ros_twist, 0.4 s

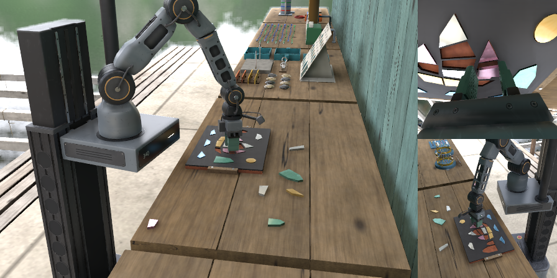R 366 231 863, 0 0 -100, 53 -85 0, 39. Base. Camera 884 -1187 1506, -36 85 -38, 92 39 -2

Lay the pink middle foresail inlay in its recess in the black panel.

twist: {linear: {x: 0.000, y: 0.002, z: -0.009}, angular: {x: -0.01, y: 0.01, z: 0.01}}
gripper: {position: 0.032}
cmd_vel: {linear: {x: 0.000, y: 0.000}, angular: {z: 0.000}}
